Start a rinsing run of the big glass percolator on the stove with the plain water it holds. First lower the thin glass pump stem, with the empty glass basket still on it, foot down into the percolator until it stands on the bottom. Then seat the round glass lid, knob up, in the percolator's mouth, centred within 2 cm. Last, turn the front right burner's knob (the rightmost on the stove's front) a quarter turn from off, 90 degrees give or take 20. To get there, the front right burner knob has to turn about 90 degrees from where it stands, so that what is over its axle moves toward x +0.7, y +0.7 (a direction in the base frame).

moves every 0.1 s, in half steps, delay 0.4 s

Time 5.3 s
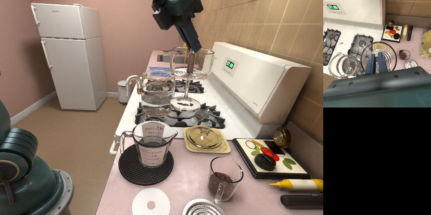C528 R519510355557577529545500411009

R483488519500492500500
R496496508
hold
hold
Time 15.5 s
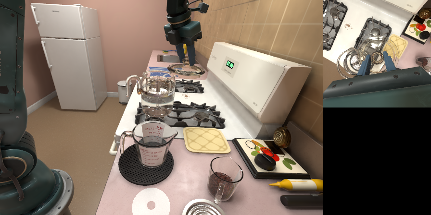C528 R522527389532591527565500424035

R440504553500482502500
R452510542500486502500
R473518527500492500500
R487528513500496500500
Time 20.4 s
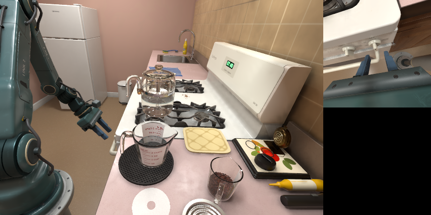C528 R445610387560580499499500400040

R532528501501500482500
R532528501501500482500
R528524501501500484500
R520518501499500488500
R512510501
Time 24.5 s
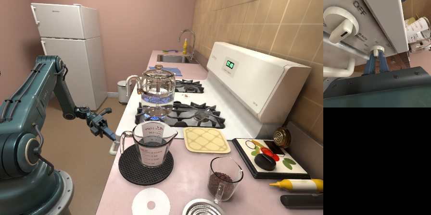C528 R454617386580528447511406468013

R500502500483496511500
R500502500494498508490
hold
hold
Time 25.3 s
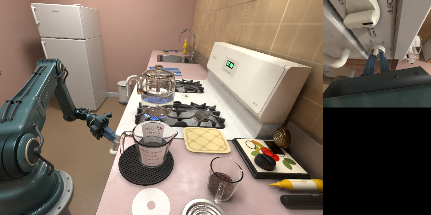C528 R454616386581524446527404498015

hold
hold
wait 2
R506498500500500500500
R500498500500502504500
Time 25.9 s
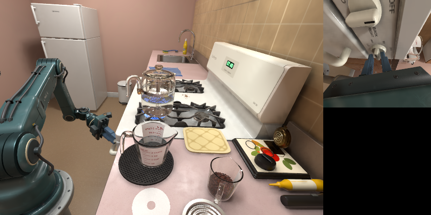C528 R453617386581525447529404499033

R488498499498506510500
R474496501493512518500
R462494502491514526500
R458492502491516528530
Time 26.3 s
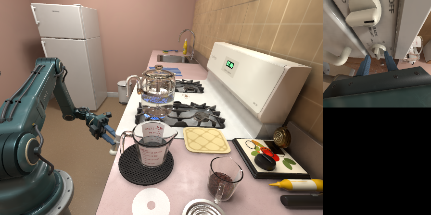C528 R453617386580526446530405499040

R458492504493514528500
R464492504493510524500
R470494503495508518500
R482498501497506512500
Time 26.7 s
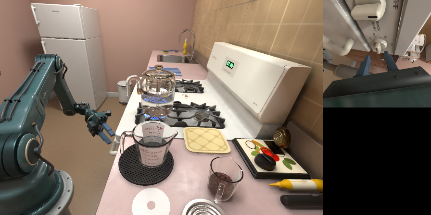C528 R447616386571534439543410500040

R492500502
hold
R500500500
hold
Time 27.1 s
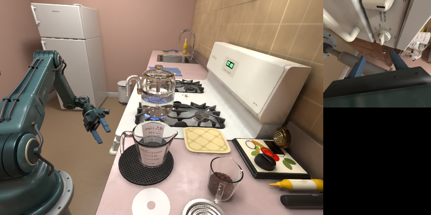C528 R440614387561541432556417500070

hold
hold
hold
hold
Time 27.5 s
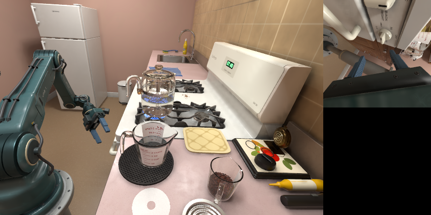C528 R439614387560542432558418500070

hold
hold
hold
hold
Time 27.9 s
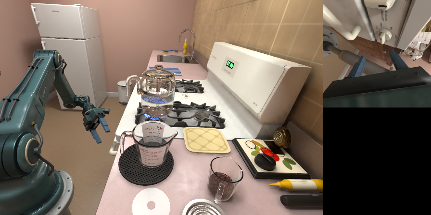C528 R440614387560542432558418500070

done
